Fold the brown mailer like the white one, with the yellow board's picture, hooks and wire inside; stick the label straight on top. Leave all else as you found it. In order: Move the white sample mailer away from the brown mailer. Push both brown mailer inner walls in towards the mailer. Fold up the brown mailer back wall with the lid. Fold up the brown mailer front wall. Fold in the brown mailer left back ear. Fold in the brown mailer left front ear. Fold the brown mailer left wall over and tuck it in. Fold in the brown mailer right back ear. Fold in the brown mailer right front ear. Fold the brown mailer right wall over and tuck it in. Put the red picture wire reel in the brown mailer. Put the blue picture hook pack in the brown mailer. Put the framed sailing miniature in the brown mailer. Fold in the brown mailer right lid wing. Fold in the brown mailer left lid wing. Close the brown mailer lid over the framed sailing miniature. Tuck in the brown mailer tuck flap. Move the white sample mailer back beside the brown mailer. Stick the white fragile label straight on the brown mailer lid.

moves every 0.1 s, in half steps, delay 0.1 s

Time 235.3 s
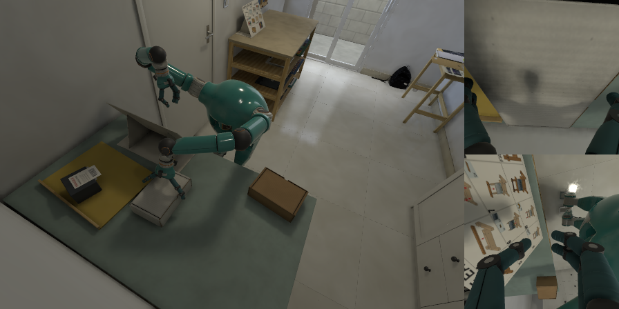C549 R431676484514599490559500581031t500475645i512524647m488523646e388652546 L434724382485594469590500456126t500602626i512399629m488398629e517664411

Li500506504
Lt500495505i500506503m500504502
Lt500494505i500505503m500504502
Lt500494505i500505503m500504502
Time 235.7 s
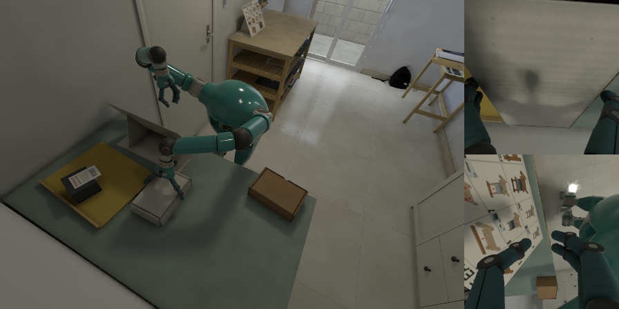C549 R431676484514599490559500581031t500475645i512524647m488523646e387652546 L434724382485594469590500456126t500596632i512407634m488405633e517664411

Lt500493505i500505503m500504502
Lt500493505i500506505m500504503
Lt500494504i500505504m500504503
Lt500499500i500499499m500506504
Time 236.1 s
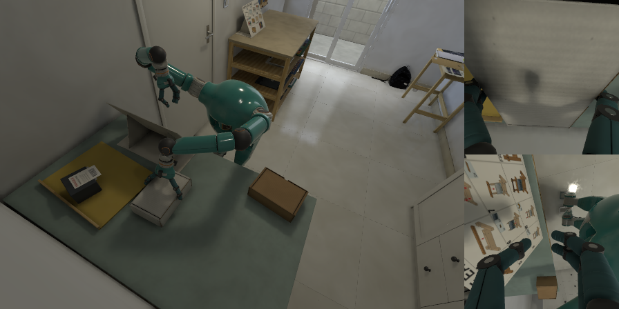C549 R431676484514599490559500581031t500475645i512524647m488523646e387652546 L434723382485594469590500456126t500588638i512411637m488410636e517664411

Lm500506505
Lm500506504
Lt500499501i500503502m500501500
Lt500495503i500506504m500503501
Lt500491505i500508505m500505502
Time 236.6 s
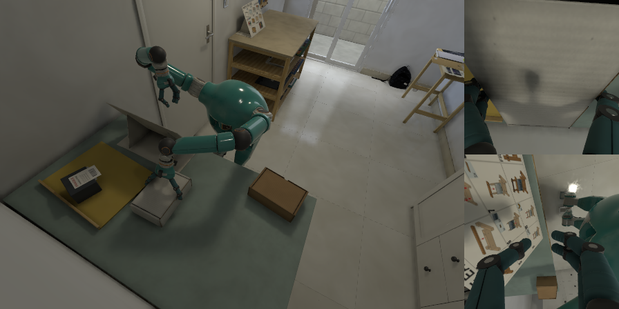C549 R431676484514599490559500581031t500475645i512524647m488523646e387652546 L434723383485594469590500456126t500588637i512411637m488413639e517664411

Lt500491505m500506503
L500498500m500507503
L500490500i500507504
L500476500
L507456501t500492504
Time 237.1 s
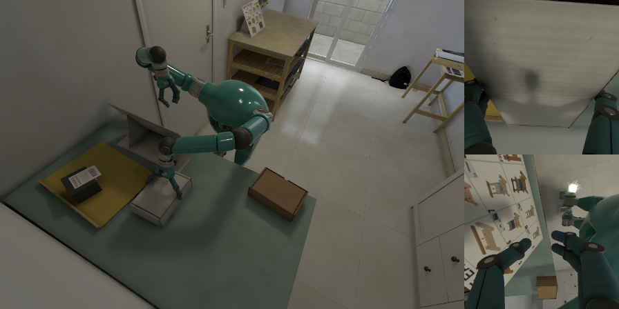C549 R431676484514599490559500581031t500475645i512524647m488523646e387652546 L434722382485594469590500456126t500587638i512412638m488414639e517664411

L513444500
L510460501
L503486500
hold
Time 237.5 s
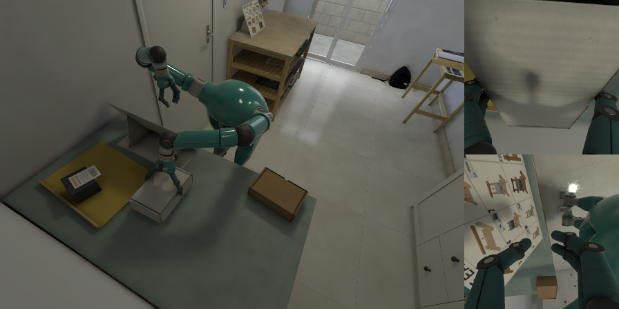C549 R431676484514599490559500581031t500475645i512524647m488523646e388651546 L436714382485594469590500456126t500586638i512412638m488414639e519660412

hold
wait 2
L502498501
hold
hold
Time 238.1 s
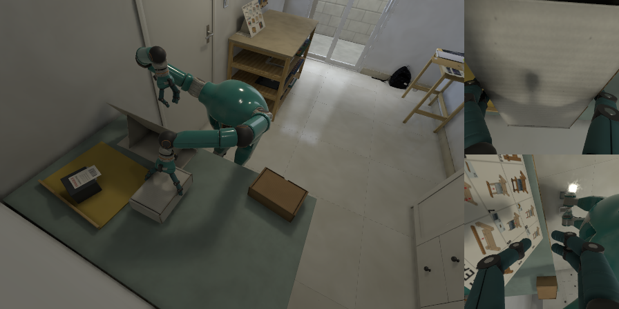C549 R431676484514599490559500581031t500475645i512524647m488523646e388652546 L436713383485594469590500456126t500586638i512412638m488414639e519660412

L501498498
hold
hold
L535498499500510500500
L574496497500522500500
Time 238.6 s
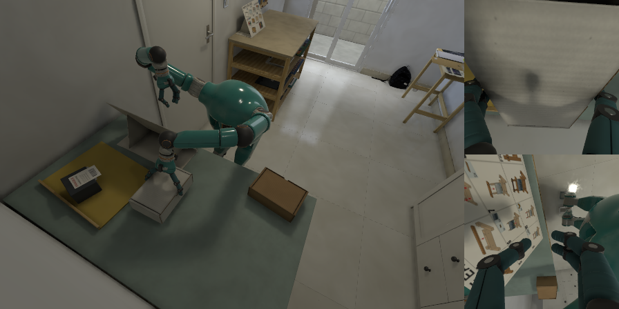C549 R431676484514599490559500581031t500475645i512524647m488523646e387652546 L436713382485594469590500456126t500586638i512412638m488414639e519660412

L591496504500534500500
L589498516500540500500i500506503e612492480
L586500523500542500500e608496487
L584500525501544498500
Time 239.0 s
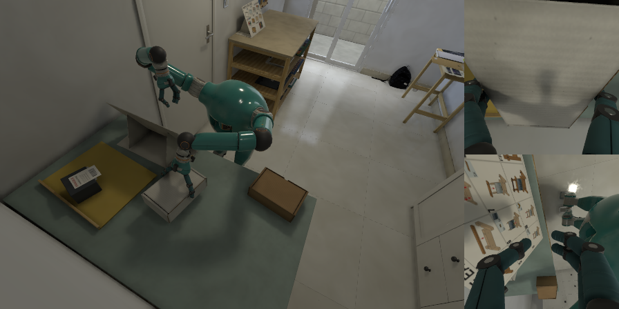C549 R432676484514598490559500581031t500475645i512524647m488523646e388652546 L453713383478594473578500437126t500586638i512412638m488414639e540658406

L583500526501544498500
L579500528501544498500
L571498531500546500500
L562500535500548500500
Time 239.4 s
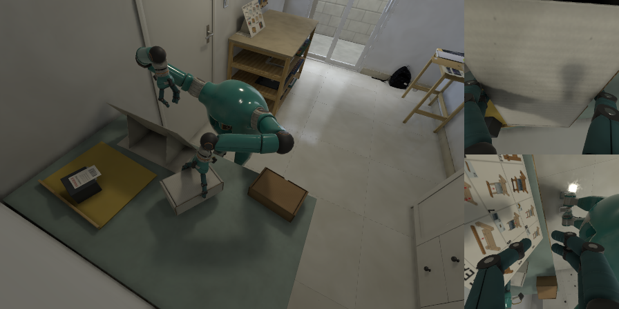C549 R431676484514598490559500581031t500475645i512524647m488523646e387652547 L470713389471594481553500415126t500586638i512412638m488414639e562660405

L560500535501548498500
L560500535501548498500
L558500537500548500500
L557500538500548500500
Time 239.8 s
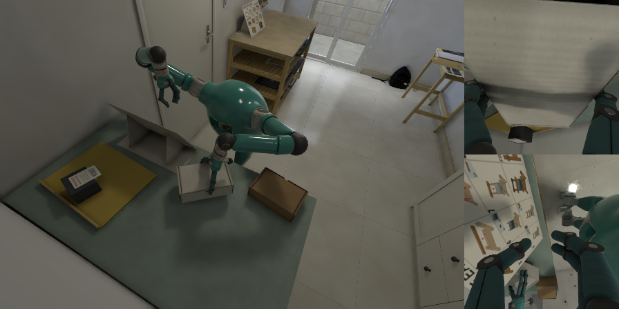C549 R431676484514598490559500581031t500475645i512524647m488523646e387652547 L484713397466594493520500402126t500586638i512412638m488414639e578664408

L559502545501548498500
L564504552501546498500
L564504557500546500500
L563508556500544500500
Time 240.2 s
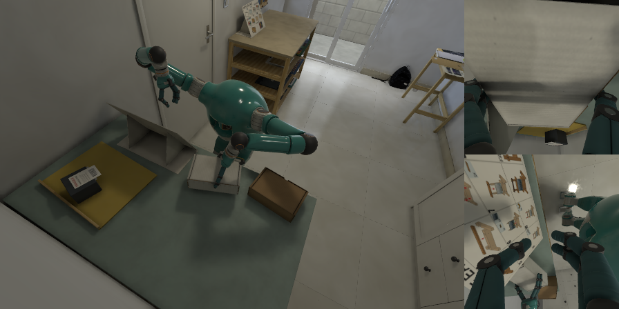C549 R431676484514598490559500581031t500475645i512524647m488523646e387652547 L497713407466594505485500401126t500586638i512412638m488414639e591668412

L563524546501536498500
L559536532501526498500
L538534517500514500500
L513526506
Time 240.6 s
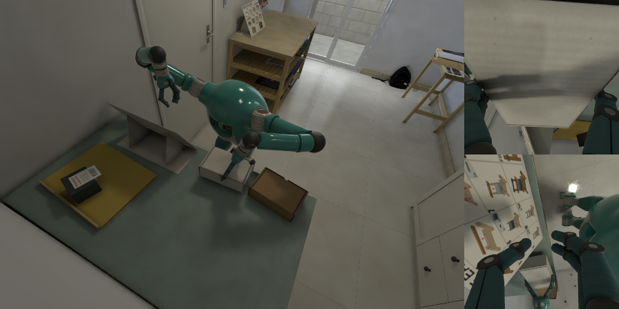C549 R431676484514598490559500581031t500475645i512524647m488523646e387652547 L510718417469594514459500409126t500586638i512412638m488414639e603671420

L500524500
L498522499
hold
hold
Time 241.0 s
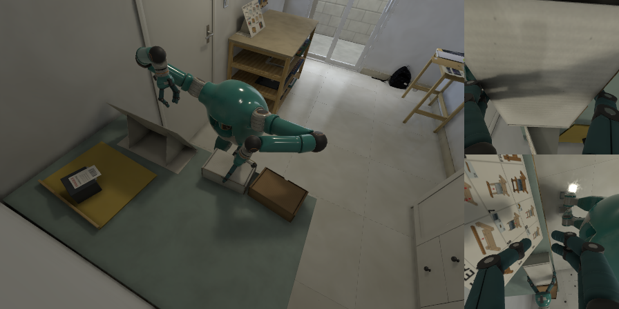C549 R431676484514598490559500581031t500475645i512524647m488523646e387651546 L512723417469594515457500410126t500586638i512412638m488414639e605672421

L500502500
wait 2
Lt500496502i500502501m500504502
Lt500501500i500500501m500500501
Lt500502499i500499499m500498499
L500502500t500503498i500498498m500497498
Lt500503497i500497497m500496497
Lt500508493i500491495m500491495
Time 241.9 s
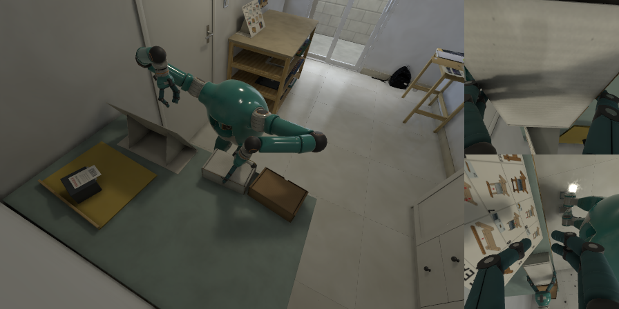C549 R431676484514599490559500581031t500475645i512524647m488523646e387651546 L512724417469594515457500410126t500590636i512409636m488411637e604672421

Lt500512490i500488493m500488492
Lm500490493
hold
Lm500497498
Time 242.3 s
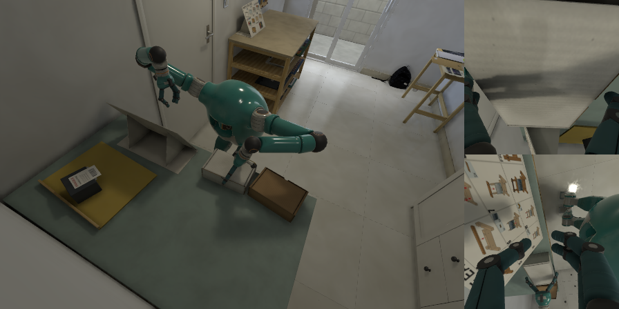C549 R431676484514599490559500581031t500475645i512524647m488523646e387651546 L512724417469594515457500410126t500601627i512398629m488400630e604672421

L500478497t500501499
L498440496
L493416489
L487410476
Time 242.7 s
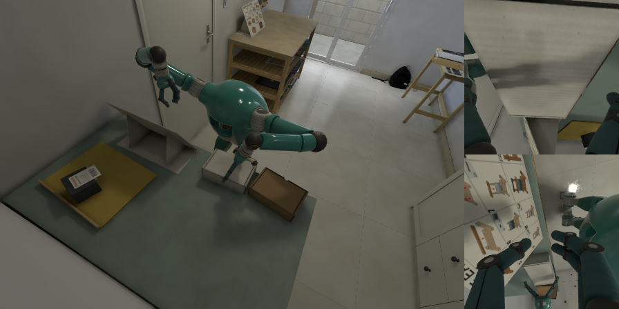C549 R431676484514599490559500581031t500475645i512524647m488523646e387651546 L511713416469594514457499410126t500602626i512397628m488398629e603671420

L487432476
L492466488
hold
hold
